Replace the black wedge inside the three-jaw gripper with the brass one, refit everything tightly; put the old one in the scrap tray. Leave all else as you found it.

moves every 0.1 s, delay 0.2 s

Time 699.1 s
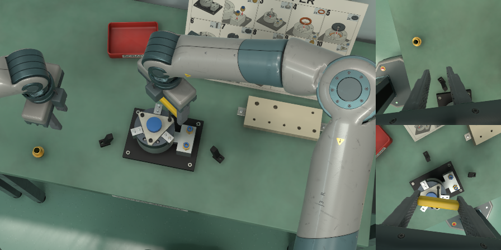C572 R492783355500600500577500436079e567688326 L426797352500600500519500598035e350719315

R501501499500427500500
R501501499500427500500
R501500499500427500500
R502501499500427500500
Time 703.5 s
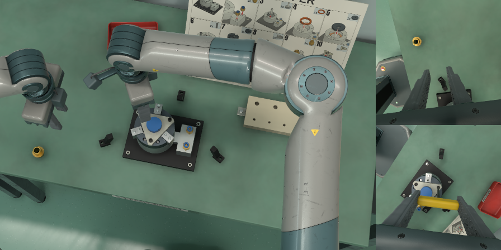C572 R475784358500600500468500595079e556707334 L426796352500600500519500598035e350719315

hold
R501501499500476499500
R501501499500452499500
R501501499500432499500
R501501499500427500500
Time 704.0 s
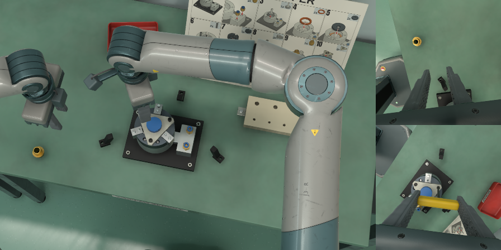C572 R474784358500600500463500593079e556708334 L426796352500600500519500598035e350719315

R501500499500426500500e500513503
R501500499500427500500
R501500499500427500500
R501500499500428500500
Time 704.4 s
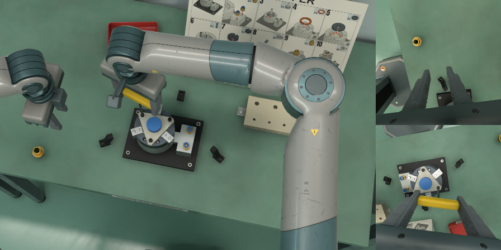C572 R474784358500600500408500538079e556712336 L426796352500600500519500598035e350719315

R501500499500428500500
R501500499500429500500
R501497499500450500500
R502493499500481500500
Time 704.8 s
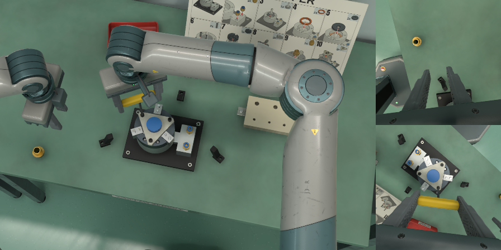C572 R474784358500600500406500466079e557716336 L426796352500600500519500598035e350719315

R502492499500518500500e499493499
R502492499501545500500e499488498
R501496499501562500500e498488498
R501498499500570500500e498490498
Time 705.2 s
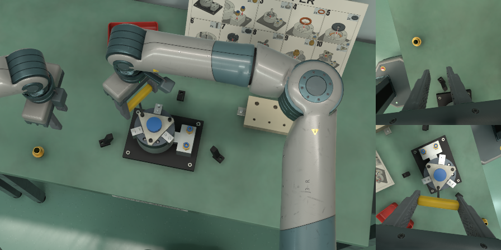C572 R475783358500600499430500429079e557717336 L426797352500600500519500598035e350719315

R500499499500573501500
R501499499500574500500
R501499499500574500500
R501499498500575500500
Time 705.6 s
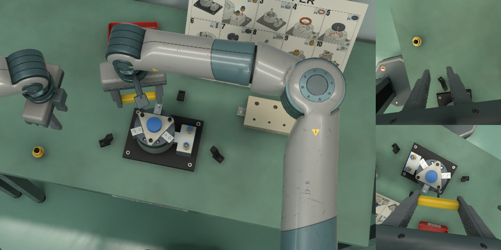C572 R475783358500600500400500497079e557713336 L426797352500600500519500598035e350719315

R501499498500575501500e497486497
R501498499500575501500
R501499499500574501500
R501499499500574500500
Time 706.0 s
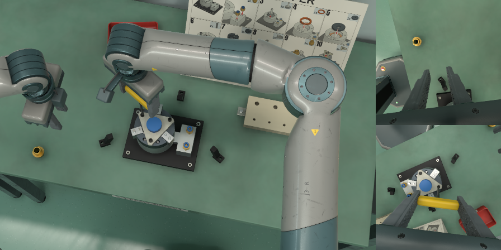C572 R475783358500600500433500574079e556709335 L426796352500600500519500598035e350719315

R501499499500575500500
R501499499500575500500
R501498499500575500500e493480494
R501499498500575500500
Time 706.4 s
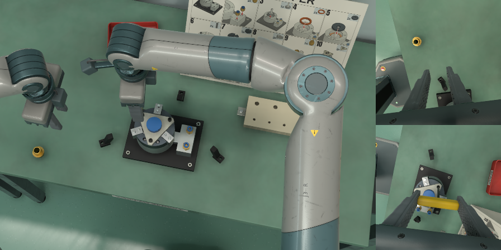C572 R475783358500600500514500599079e555703333 L426796352500600500519500598035e350719315

R501498498500575500500
R501499498500575500500
R501499499500574500500
R501499499500574500500
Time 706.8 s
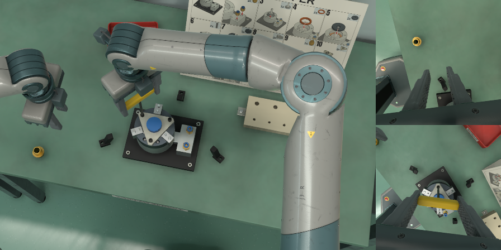C572 R475783358500600500585500553079e554696331 L426796352500600500519500598035e350719315

R501499499500574500500
R501498499500575499500
R501498499500575499500e482476488
R501498499500575500500
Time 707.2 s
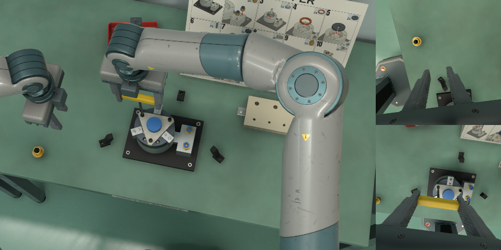C572 R475783358500600500598500480079e551690328 L426797352500600500519500598035e350719315

R501501498500560500500
R501505498500536500500
R501507498
R501505499
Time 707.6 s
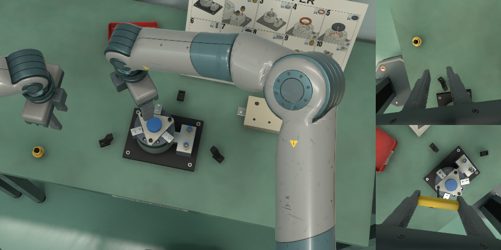C572 R475783358500600500548500412079e545681324 L426796352500600500519500598035e350719315

R501502499500501500500
hold
hold
R501501499500496500500
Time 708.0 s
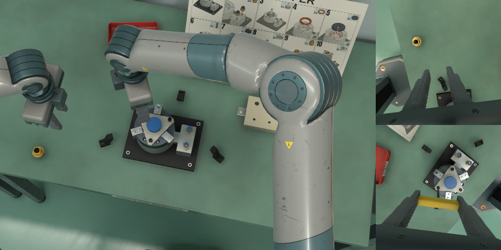C572 R475784358500600500528500404079e544681324 L426796352500600500519500598035e350719315

R501501499500475500500
R501501499500452500500
R501501499500434500500
R501501499500428501500
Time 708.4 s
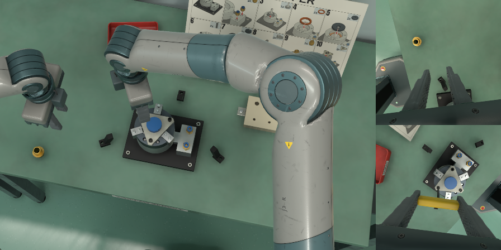C572 R474784358500600500534500406079e544681324 L426796352500600500519500598035e350719315

R502501499500426501500
R502501499500425501500
R501501499500424500500
R501500499500425500500e508525510
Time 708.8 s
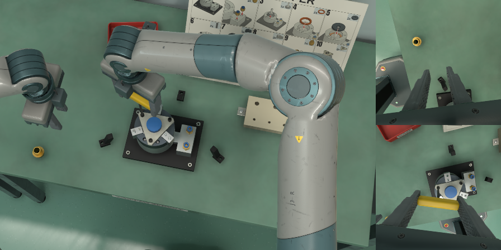C572 R474784358501600500590500457079e549689328 L426797352500600500519500598035e350719315

R501500499499425500500
R501500499499425500500
R501500499500425500500e506521507
R502500499500425501500
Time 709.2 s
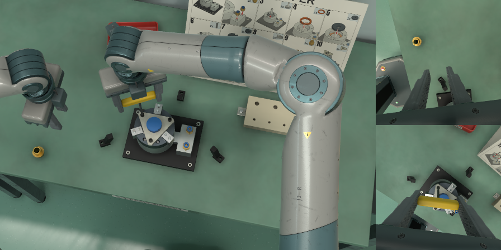C572 R474784358501600500591499541079e553696331 L426797352500600500519500598035e350719315

R502500499500425501500
R501500499499425500500
R501500499499425500500
R501500499500425500500e501518505
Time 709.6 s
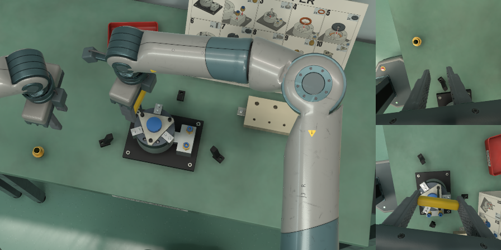C572 R474784358500600500528500596079e555703333 L426796352500600500519500598035e350719315

R501500499500425500500
R501500499500425500500
R501500499500425500500
R501500499500425500500e500514503
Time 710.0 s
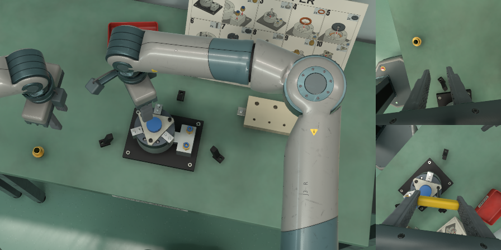C572 R474784358500600500445500584079e556708335 L426796352500600500519500598035e350719315

R501500499500425500500
R501500499500425500500
R501500499500425500500
R501500499500430500500
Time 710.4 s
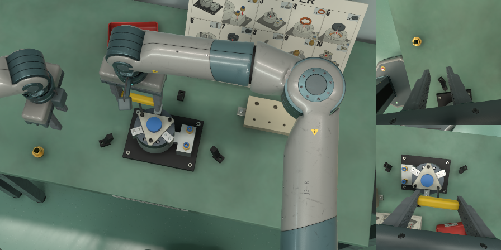C572 R474784358500600500401500513079e556713336 L426797352500600500519500598035e350719315

R501496499500456500500
R502493499500490500500
R502492499500527500500e501491498
R502493499500553500500
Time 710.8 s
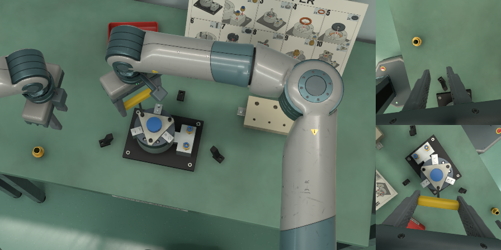C572 R474784358500600500420500440079e556716336 L426796352500600500519500598035e350719315

R501497498501568500500
R500499499500573500500
R500499499500574500500
R501499499500574501500
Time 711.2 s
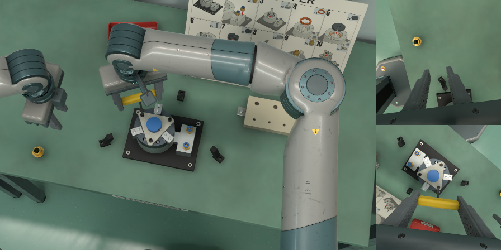C572 R475782358500600500402500481079e557713336 L426796352500600500519500598035e350719315

R501499499500575501500e498486497
R502498499501575500500
R501498499500575500500
R501499499500574500500
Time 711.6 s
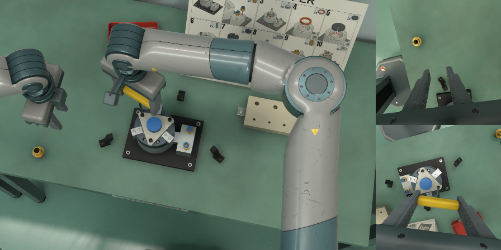C572 R474783358500600500416500554079e556709335 L426797352500600500519500598035e350719315

R501499499500575500500
R501499499500575500500
R501498499501575500500e494481494
R501499499501574500500
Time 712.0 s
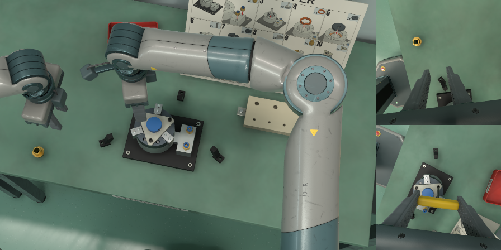C572 R475783358500600500487500599079e555704333 L426796352500600500519500598035e350719315

R501498499501574500500
R501499498500575500500
R501499498500575501500e491479492
R502499498500575500500
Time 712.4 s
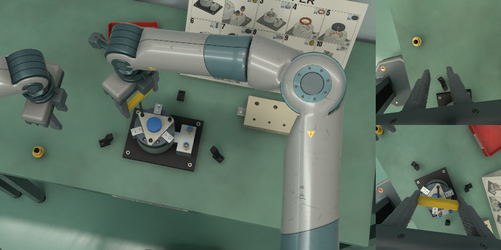C572 R475783358500600500568500574079e553697331 L426796352500600500519500598035e350719315

R501498499500575500500
R501498499500575500500
R501498499500575500500
R501499499500574500500
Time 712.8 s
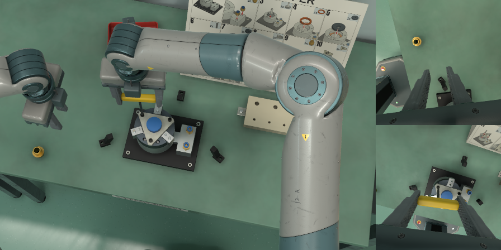C572 R475783358500600500599500485079e551689328 L426796352500600500519500598035e350719315

R501499498500574500500
R501499499500570500500
R501503498500551500500
R501506498
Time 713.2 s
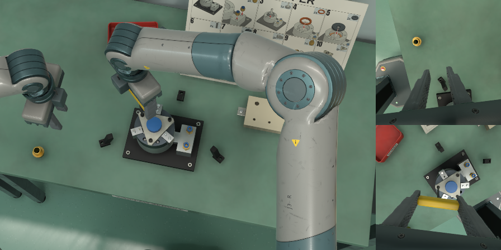C572 R475783358500600500552500414079e546682324 L426796352500600500519500598035e350719315

R501506499
R501503499500502500500
R501501499
hold
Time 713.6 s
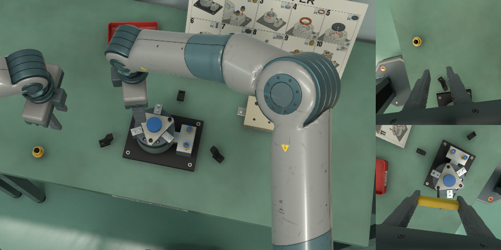C572 R475784358500600500510500400079e543678322 L426796352500600500519500598035e350719315

hold
R501501499500475500500
R501501499500450500500
R501501499500430500500
